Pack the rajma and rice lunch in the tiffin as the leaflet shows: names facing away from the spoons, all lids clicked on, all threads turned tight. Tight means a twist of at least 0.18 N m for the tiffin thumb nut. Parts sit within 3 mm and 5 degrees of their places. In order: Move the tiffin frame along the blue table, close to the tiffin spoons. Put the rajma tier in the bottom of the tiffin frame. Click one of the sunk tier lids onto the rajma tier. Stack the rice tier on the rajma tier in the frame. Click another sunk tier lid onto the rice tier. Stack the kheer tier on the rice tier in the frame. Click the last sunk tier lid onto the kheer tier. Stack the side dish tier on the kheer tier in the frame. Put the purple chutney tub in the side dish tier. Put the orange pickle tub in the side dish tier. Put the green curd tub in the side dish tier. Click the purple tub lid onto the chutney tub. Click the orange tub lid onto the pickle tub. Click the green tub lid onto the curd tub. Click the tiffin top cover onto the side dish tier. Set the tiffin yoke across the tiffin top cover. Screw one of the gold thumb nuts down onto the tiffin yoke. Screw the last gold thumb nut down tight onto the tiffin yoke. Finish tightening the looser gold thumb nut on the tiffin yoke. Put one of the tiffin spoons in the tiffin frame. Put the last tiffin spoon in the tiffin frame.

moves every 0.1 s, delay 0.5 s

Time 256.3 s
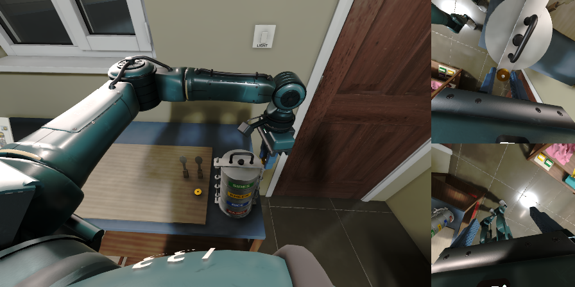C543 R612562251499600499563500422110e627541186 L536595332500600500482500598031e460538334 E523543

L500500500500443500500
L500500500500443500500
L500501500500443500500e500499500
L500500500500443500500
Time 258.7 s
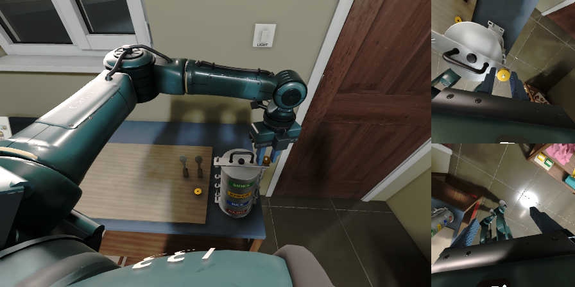C543 R611561251499600499563500422110e627540186 L536594332500600500591500541031e460532334 E523543

L500500500
L500499500500500500469
hold
hold
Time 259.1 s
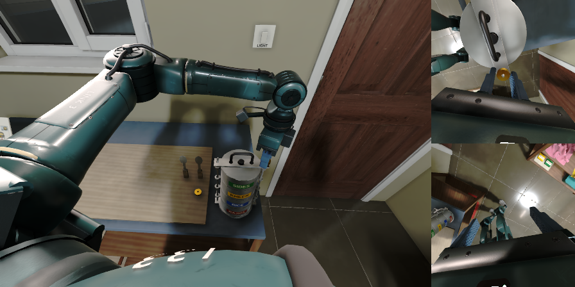C543 R612562251500600499563500422110e627541186 L536595332500600500536500593031e460533334 E523543

hold
L500500500500504500500
L500500500500523500500
L500500500500544500500e499500500
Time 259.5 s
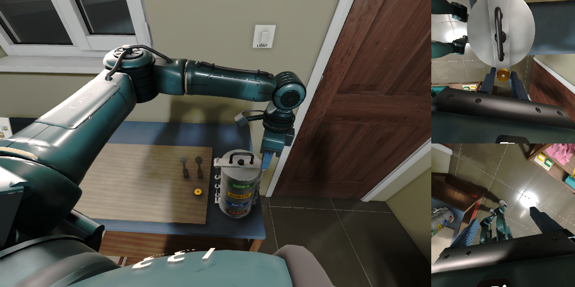C543 R611562251499600499563500422110e627541186 L536595333500600500532500595026e460533334 E523543

L500500499500555500500
L500500499500557500500
L500500499500557500500
L500500499500557500500e500501500
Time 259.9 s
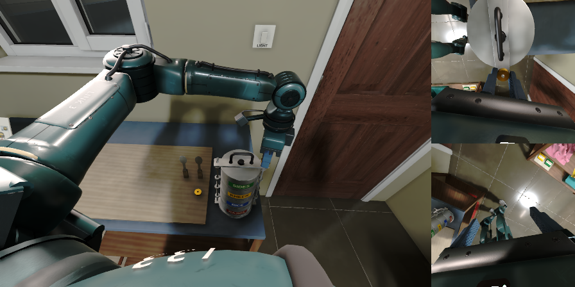C543 R612562251499600499563500422110e627541186 L536595333500600500537500593025e460533334 E523543

L500500499500557500500
L500500499500557500500
L499500499500557500500e501501500
L499500499500557500500
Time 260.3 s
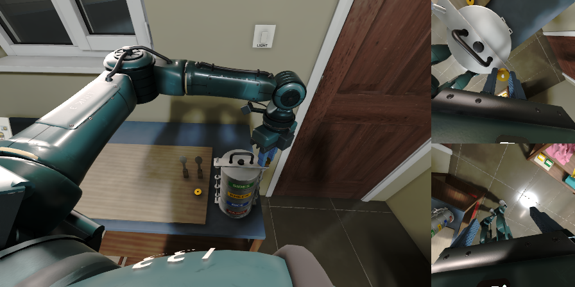C543 R611562251499600499563500422110e627541186 L536595332500600500592500539025e460534334 E523543

L499500499500557500500
L499501499500557500500
L499501499500557500500e501499500
L499501500500557500500
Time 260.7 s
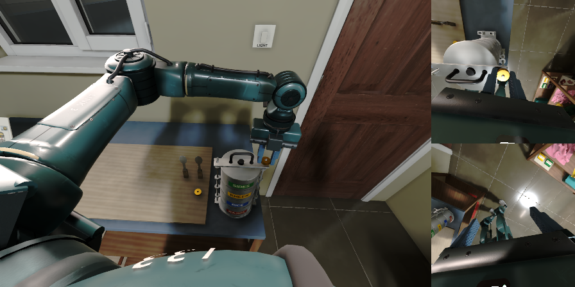C543 R611562251499600499563500422110e627541186 L536595333500600500591500458025e460535334 E523543

L499501500500557501500
L499501500500557501500
L499501500500557500500e501500500
L499501500500557500500
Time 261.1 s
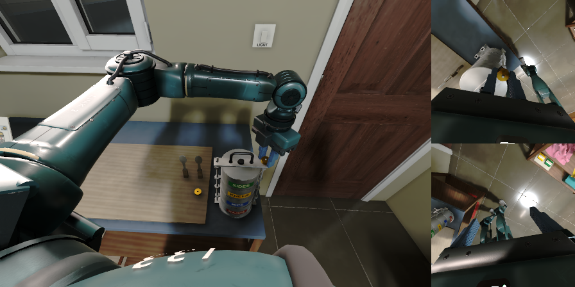C543 R611562251499600499563500422110e627540186 L536594332500600500540500408025e460536334 E523543

L499501500500557500500
L499501500501557500500
L499501500501557500500e500499500
L499501500500557500500
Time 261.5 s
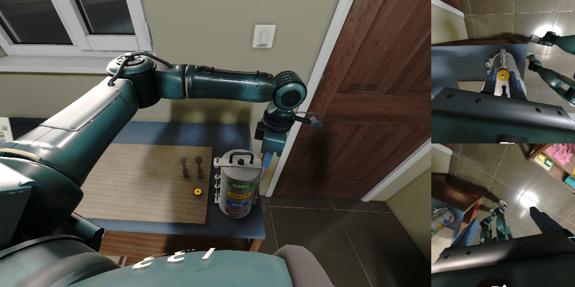C543 R611562251499600499563500422110e627541186 L536595332500600500450500413025e460536334 E523543

L499501500500557500500
L499501500500557500500
L500501500500557500500e499499500
L500501500500557500500
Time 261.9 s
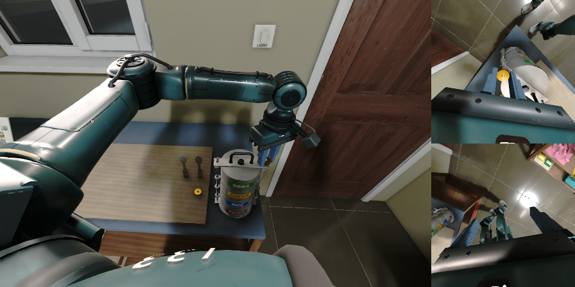C543 R611562251499600499563500422110e627541186 L536595332500600500402500479025e460537334 E523543

L500501500500557500500
L500501500500554500500
L500501500500535500500
hold
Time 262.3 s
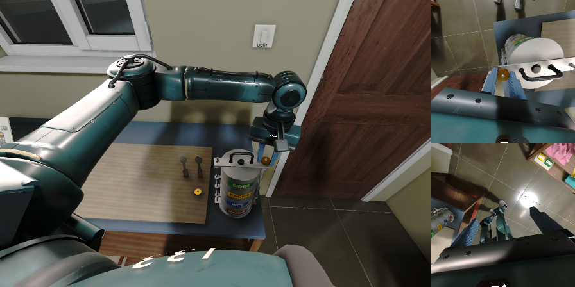C543 R611562251499600499563500422110e627540186 L536595332500600500418500558025e460537334 E523543

hold
hold
L500501500500500500510
L500501500500500500508
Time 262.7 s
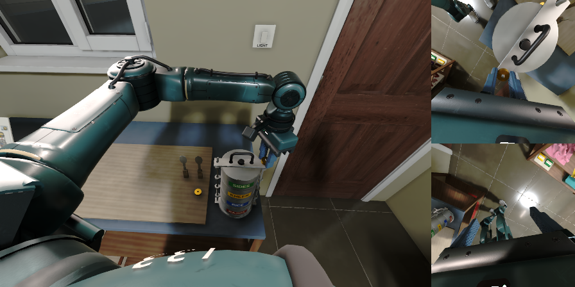C543 R612562251499600499563500422110e627541186 L536595332500600500483500598025e460538334 E523543

hold
hold
hold
hold
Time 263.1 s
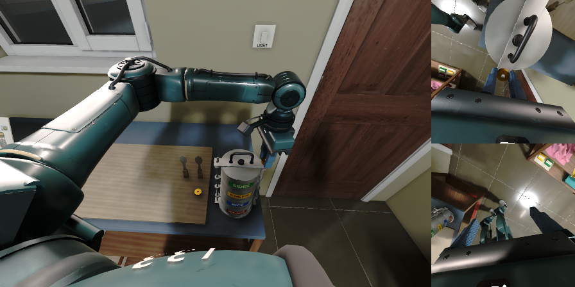C543 R612562251499600499563500422110e627541186 L536595332500600500488500599025e460538334 E523543

L500489500
L500477500
L500466500500498500500e499481499
L498464500500495500511e500478498
L496473500500490500500
L493486501500484500500
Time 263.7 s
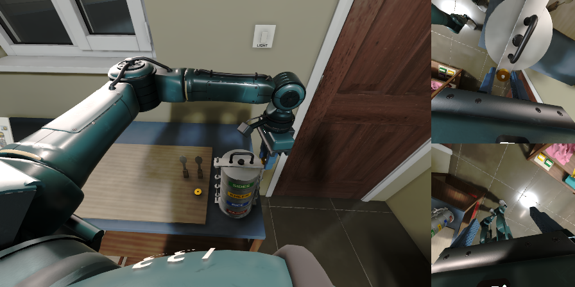C543 R612562251499600499563500422110e627541186 L536595332500600500487500599033e460538334 E523543

L492495501500481500500
L492498501500481500500
L492499501500481500500
L492500502500481500500
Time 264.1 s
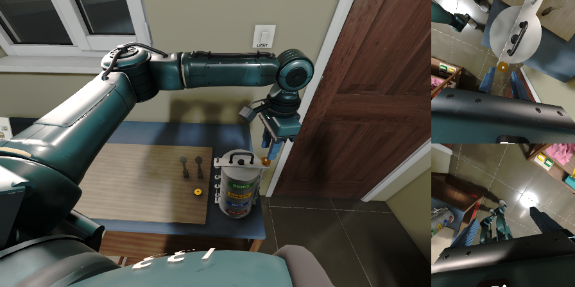C543 R611561251499600499563500422110e627540186 L535581333500600500482500598043e459530334 E523543

L492500502500481500500
L492500501499481500500
L492500501499481500500e493495500
L492500501500481501500e493495500
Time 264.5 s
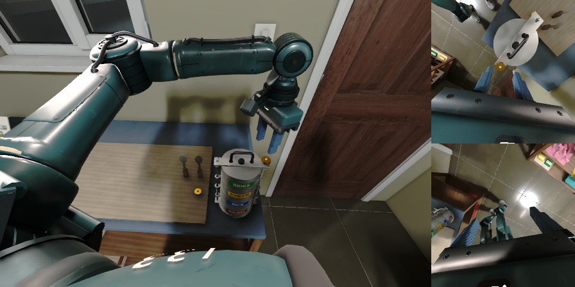C543 R612561251499600499563500422110e627540186 L532578333501600500457500590044e456529334 E523543

L492500501500481501500
L492501501500481500500
L492501502500481500500
L492500501500481500500
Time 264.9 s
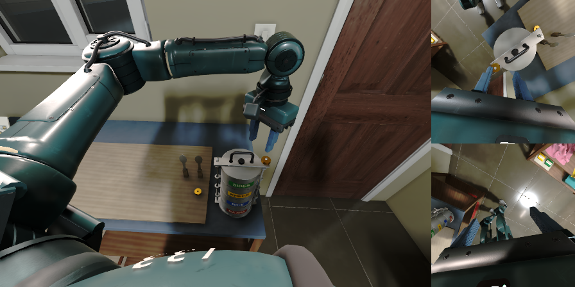C543 R612561251499600499563500422110e627540186 L528578333501600500433501574044e452528334 E523543

L492500501500481500500
L492500501500481500500
L492500501500482500500
L492500501500481500500e492496499
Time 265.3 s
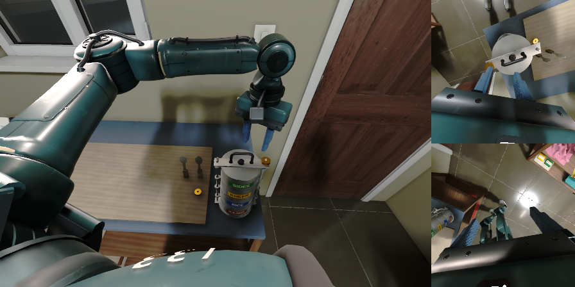C543 R612562251499600499563500422110e627541186 L525579334500600500417500556044e450529334 E523543

L492500502500481500500e493496499
L492500501500481500500e493497499
L492500501500481500500
L492500501500481500500
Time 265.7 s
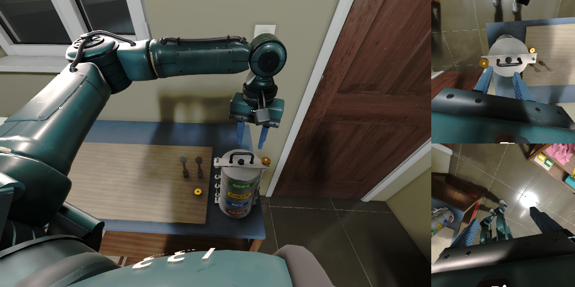C543 R612562251499600499563500422110e627541186 L522579334500600500404500527044e446529334 E523543

L492500501500481500500
L492500501500481500500
L492500501500481500500
L492500502499481500500
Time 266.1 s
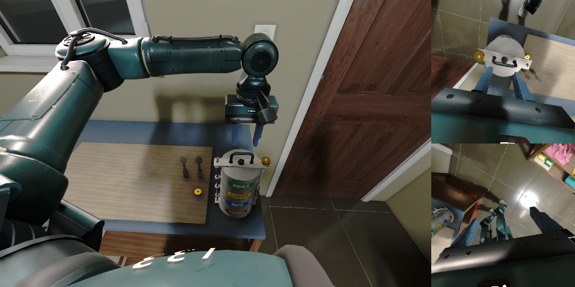C543 R611562251499600499563500422110e627541186 L518579335500600500400500499044e442527334 E523543

L492500502499481500500
L492500501500481500500e492495498
L492500501500482500500
L492499501500482500500
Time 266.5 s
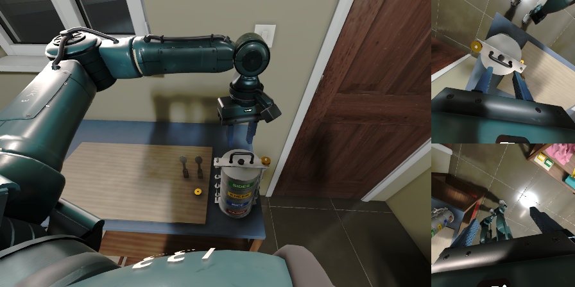C543 R612562251499600499563500422110e627541186 L515579335500600501404501471044e439527333 E523543

L492500501500481500500
L492500501500481501500
L492500501500481501500
L492500501500481500500
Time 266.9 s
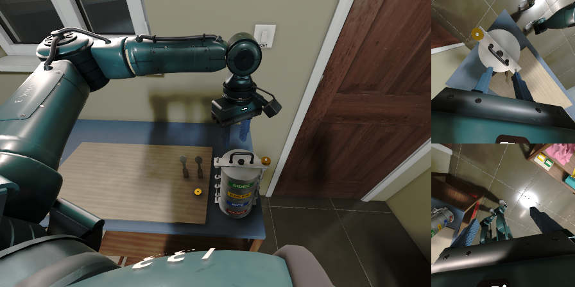C543 R612562251499600499563500422110e627541186 L511579336501600500416501446044e435526332 E523543

L492500502500481500500
L492500502500481500500
L492500501500481500500e491496497
L492500501500481500500
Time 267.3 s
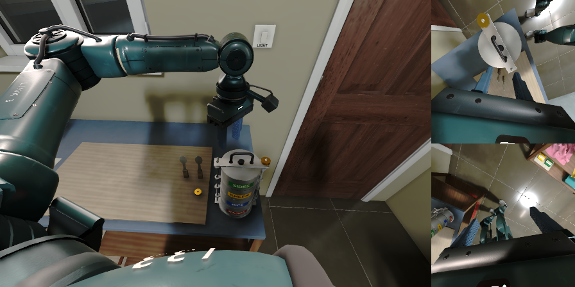C543 R612562251499600499563500422110e627541186 L508579336500600500434500425044e432526332 E523543

L492500501500481500500
L492500501500481500500
L492500501500481500500
L492500501500481500500
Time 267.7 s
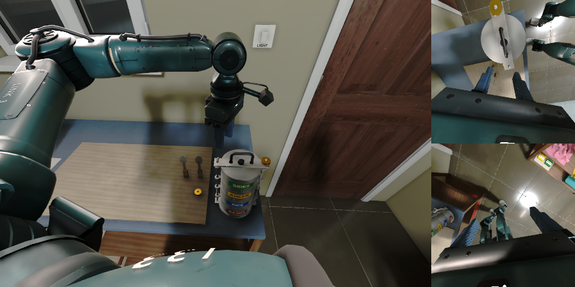C543 R612562251499600499563500422110e627541186 L505579337500600500458500409044e429526331 E523543

L492500501500481500500
L492500502500481500500
L492500502499481500500
L492500501499481500500e493497497
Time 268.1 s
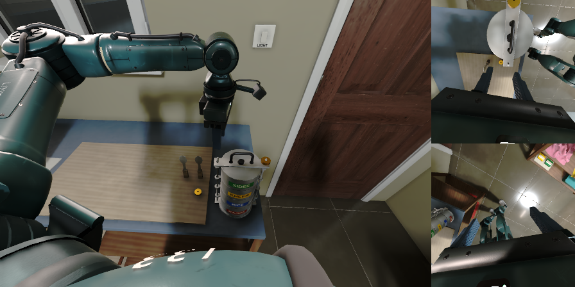C543 R612562251499600499563500422110e627541186 L501579338500600501485501401044e425525330 E523543

L492501501500481500500
L492501501500481500500
L492501501500481500500
L492501501500481500500
